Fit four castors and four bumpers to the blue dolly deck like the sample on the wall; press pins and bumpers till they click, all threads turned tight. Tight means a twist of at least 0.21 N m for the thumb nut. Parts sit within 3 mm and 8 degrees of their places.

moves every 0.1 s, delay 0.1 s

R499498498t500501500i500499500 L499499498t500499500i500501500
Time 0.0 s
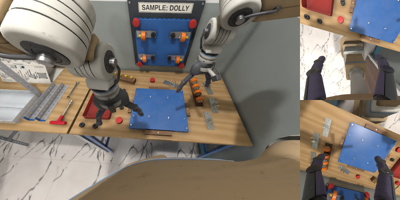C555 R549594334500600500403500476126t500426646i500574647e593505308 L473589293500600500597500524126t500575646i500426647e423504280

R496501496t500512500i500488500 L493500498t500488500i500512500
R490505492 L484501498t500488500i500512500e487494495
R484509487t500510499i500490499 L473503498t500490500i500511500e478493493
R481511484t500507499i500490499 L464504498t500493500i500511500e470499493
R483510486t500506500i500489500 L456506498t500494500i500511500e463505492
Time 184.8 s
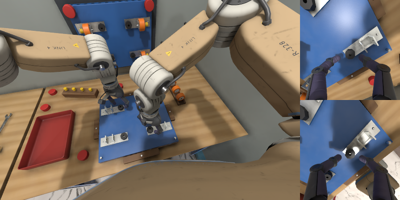C555 R499618295500600500583500445044t500470646i500531647e539520314 L459619326500600500407500536045t500530646i500468647e429523287

R500498499500482500500
hold
hold
hold
hold
R501502499500516501500e501503501 L500501499501499500500
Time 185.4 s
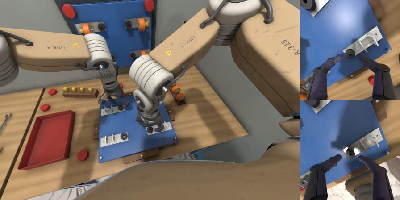C555 R499618295500600500593500464043t500470646i500529647e539519314 L459618326500600500407500536042t500530646i500471647e429523286

R501506499500531501500 L499504499501498500500
R501509499500533501500 L499508499500498500500
R501510499500526500500 L500511499
R500510499500515500500 L501510499
R500508499500505500500 L500508498
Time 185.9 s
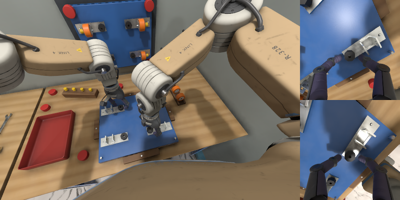C555 R499622295500600500570500428043t500470646i500529647e540523315 L459622327500600500406500534042t500530646i500471647e430526287

R500504498 L500504498
R500501498
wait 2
Rt500504500i500495500 Lt500495500i500506500
hold
Rt500504500i500495500 Lt500495500i500506500
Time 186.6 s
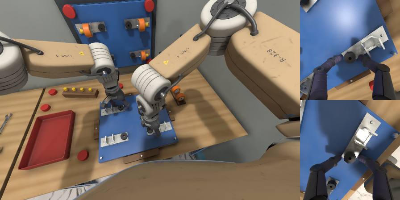C555 R499625295500600500567500425041t500471646i500528647e539525315 L459625327500600500406500534040t500528646i500472647e430528287

Rt500504500i500495500 Lt500495500i500506500
Rt500504500i500495500 Lt500496500i500506500
Rt500504500i500495500 Lt500496500i500506500
Rt500504500i500495500 Lt500492497i500513495
Rt500507498i500488496 Lt500475488i500537480
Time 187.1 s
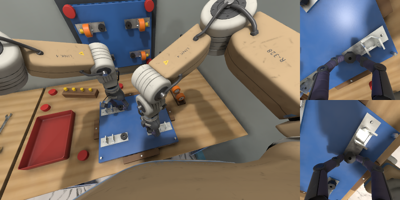C555 R499625295500600500567500425027t500478646i500521647e539525315 L459625327500600500406500534026t500522646i500479647e430528287

Rt500524489i500464481 Lt500461476i500553459
Rt500538477i500448461 Lt500459472i500555452
R500499499500506500500t500541472i500445453 L500498499500505500500t500459473i500556453
R500498499500517500500t500541472i500445453 L500498499500516500500
R501498499501525500500t500541473 L500498499500524500500e501501501
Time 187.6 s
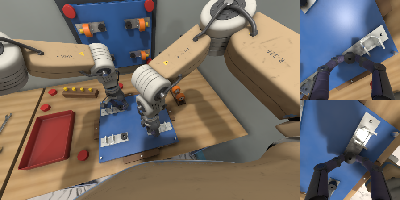C555 R499625295500600500562500421022t500481645i500519646e539526315 L459625326500600500408500539022t500519644i500481646e430528287

R501498499501527500500t500540474 L500498498501527500500
R501498499500527500500 L500498498501527500500e500501500
R501498499500528500500 L500498498500528500500
R501498499500522500500 L500498499500522501500e502503501
hold
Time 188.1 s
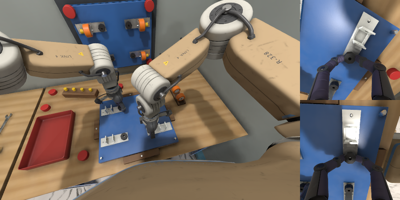C555 R499625295500600500523500403022t500481645i500519646e540528316 L459625326501600500433501574022t500519645i500481646e430528287

L500498498500503500500
L500498498500501500500
hold
R500498499501508500500 L500498498500506500500
R500498499501518500500 L500498498500515500500
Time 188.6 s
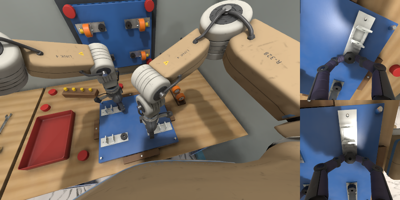C555 R499625295500600500513500401022t500481644i500519646e540529316 L459625326501600500441500580022t500519645i500481646e430528287

R501498499500526500500 L500498498501522500500e503502499
R501498499500529500500 L500498498501524500500
R500498499501523500500 L500498498500519500500
R500498499501512500500 L500498498500510501500
hold
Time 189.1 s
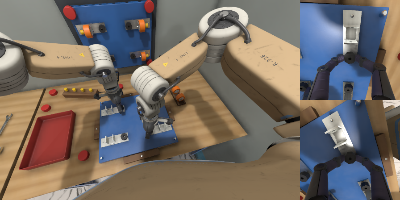C555 R499626295500600500475500403022t500481645i500519646e540531316 L459626326501600500469500595022t500519645i500481646e430528287

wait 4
R500497499
hold
hold
R500498499t500523490i500465483 L500497498t500477490i500535482
R500499499t500499500i500499500 Lt500499500i500501500
R500498499t500498500i500502500 L500496498t500502500i500498500
R500496499t500496500i500503500 L500494499t500503500i500496500
R500487499t500493500i500507500 L500486499t500507500i500492500
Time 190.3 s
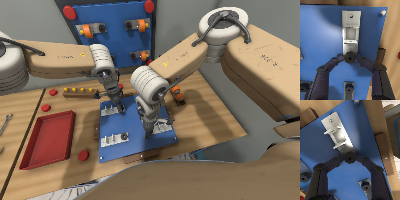C555 R499626295500600500474500403026t500479645i500521647e540531316 L459626326500600500470500595025t500521645i500479647e430528287

R502478501500503500500t500492501i500508500e505481499 L498478497t500508500i500492500
R508477511500511500500t500496501i500505500e513474500 L489475491t500505501i500495500
R514481522500521500500e524478504 L477477484
R519487532500532500500e531489507 L468482479
R522493537500541500500e533500508 L462487476
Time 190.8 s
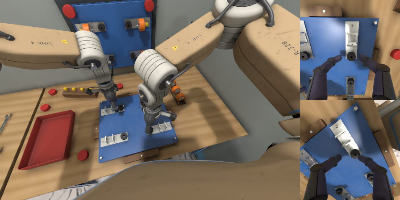C555 R502616300500600501458500409042t500471646i500529647e546521317 L454615323500600501471499596042t500530646i500471647e423519285

R523495537500544500500e530503506 L457488472
R522496534500545500500e526503504 L452487469
R521496533500547499500e522497502 L448486466
R520496532500547499500e517495500 L447487466
R519495531501547500500 L449488467
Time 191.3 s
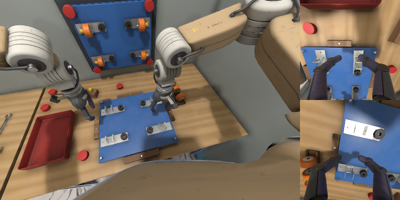C555 R514614319500600499405500468042t500471646i500529647e562521319 L430608309500600501471499596042t500530646i500471647e397511274

R520496531501547500500 L453488469e458500464
R521497532501547500500 L459489473
R520497533501546500500e509501500 L466491478
R522496536500547500500e506497499 L473493482
R523495536500545500500 L481494486
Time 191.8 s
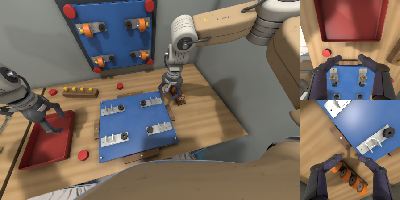C555 R525613337500600499415501553042t500471646i500529647e570521320 L407603294501600501471499596042t500530646i500471647e376510255

R523496535501540500500 L489496492
R522498534501533499500
R521500531501523499500
R517502526501512500500
R511506517501505500500
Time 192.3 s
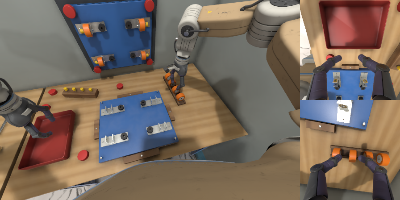C555 R536612356500600499466501594042t500471646i500529647e571524320 L401602291500600500471500596042t500530646i500471647e372510250

R505508507
R503505502
hold
hold
R500499498
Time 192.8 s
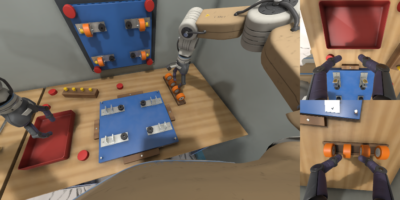C555 R539615362500600499471501596042t500471646i500529647e569526320 L401602291500600500471500596042t500530646i500471647e373510250

hold
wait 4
R502499498 L501498500
hold
hold
R501499498
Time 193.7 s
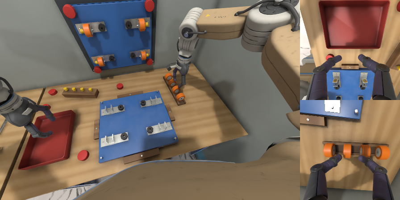C555 R539615362500600500471500596042t500471646i500529647e570526320 L401602291500600500471500596042t500530646i500471647e373509250

hold
R501500497i500499500 Le501498505
R502506494500501500500t500510498i500484496
R503512491t500503500i500496500
R502515492t500515496i500479493
R501512496t500497501i500505502
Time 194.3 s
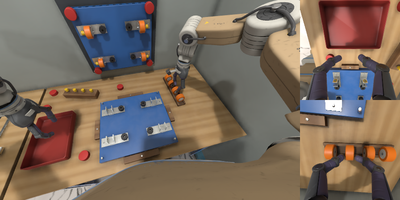C555 R540621359500600499471501596028t500477645i500521645e571529321 L401604291500600500471500596042t500530646i500471647e373511251

R501507498i500507502
Rt500493502i500511503
Rt500497501i500505501
Rt500499500i500501500
Rt500501500
hold
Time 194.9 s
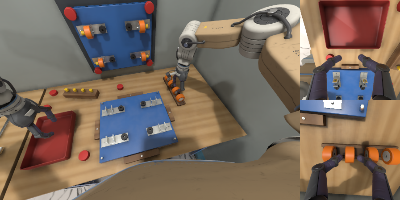C555 R540624359500600500471501596035t500474646i500526647e571532321 L401604291500600500471500596042t500530646i500471647e373511251

Rt500505500i500495500
Rt500505500
Rt500505500i500495500
Rt500505500i500495500
Rt500505500i500495500
Rt500501500i500495500
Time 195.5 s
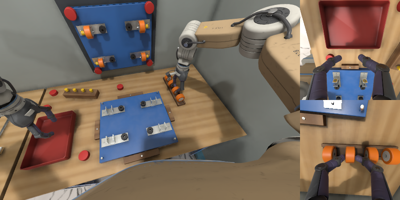C555 R540623359500600500471501596023t500481646i500520647e571531321 L401604291500600500471500596042t500530646i500471647e373511251

Rt500517493i500476490
Rt500532481i500456471
Rt500543469i500446451
Rt500541471i500446453
R501494499i500445452
R501487499
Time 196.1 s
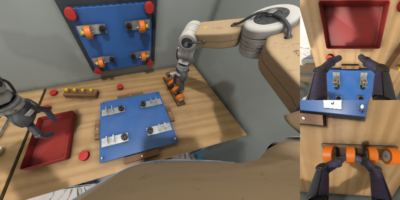C555 R540624359500600500471501596017t500484645i500518646e571531321 L401604291500600500471500596042t500530646i500471647e373511251

R499479495501496500500
R496474488501490499500
R492474479500484498500
R488478469500478497500e500478496
R484483461499471497500e494475495
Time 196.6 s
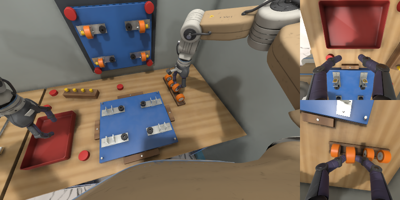C555 R538613355502600501459500591017t500484645i500518646e574524320 L401604291500600500471500596042t500530646i500471647e372511251

R481488455498465496500e487479496
R479492451498461494500e480485497
R478493449497457494500e475488497
R477492446496455494500e469487495
R476492445495456494500e463487493
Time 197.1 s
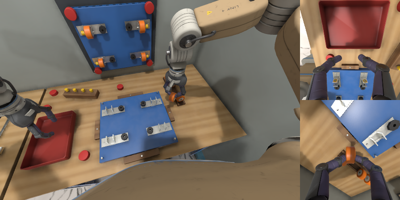C555 R527608331509600503411507546017t500484645i500518646e567514318 L401604291500600500471500596042t500530646i500471647e373511251

R477493447495461494500e459484489
R479494450496468495500e459483485
R482497457496478497500e466490487
R486500464497488498500
R491504475498495499500
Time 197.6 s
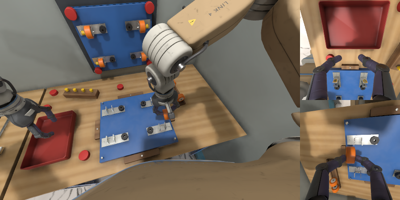C555 R516605305517598505403517482017t500484644i500518646e548506312 L401604291500600500471500596042t500530646i500471647e373511252

R496509487
R499509495
hold
hold
hold
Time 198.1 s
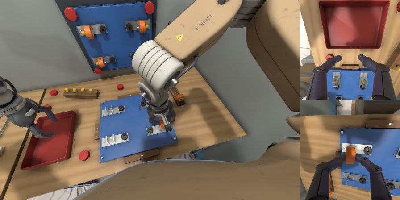C555 R513609298518598504404518477017t500484644i500518646e542509311 L401604291500600500471500596042t500530646i500471647e373511252

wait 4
Rt500539474i500445451
hold
R502499500
hold
R501499500
hold
hold
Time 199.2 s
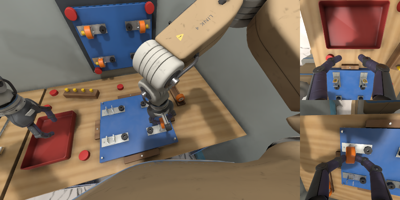C555 R513609299518598504404518477017t500484645i500518646e542509311 L401604291500600500471500596042t500530646i500471647e373511251

R502500499500499502500
R502502499499499504500
R501503499499499504500
R500502500
R499501499
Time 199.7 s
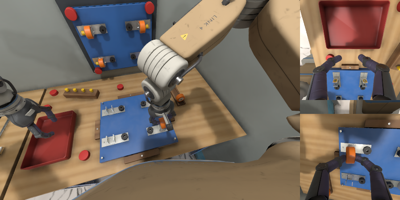C555 R513610299514599503404514476017t500484645i500518646e544509312 L401604291500600500471500596042t500530646i500471647e373511251

R499501498
R501501499500500502500
R503502500499500504500
R504503500499500506500
R504503500499500506500
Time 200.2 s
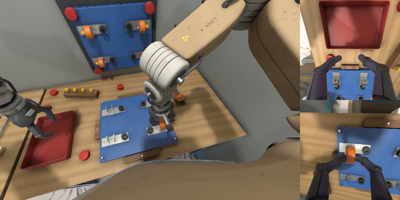C555 R512611299511599502404511476017t500484645i500518646e546511314 L401604291500600500471500596042t500530646i500471647e373511252

R503501499499500504500
R502500499
hold
hold
R503503500499500503500
